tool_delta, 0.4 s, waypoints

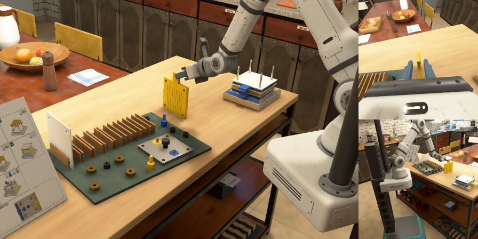R 43 606 1458, -57 50 65, 75 1 66, 28. Base. Camera 775, 3 48 88, 100 -5 0

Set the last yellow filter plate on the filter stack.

R501501532501501499500 B500500500
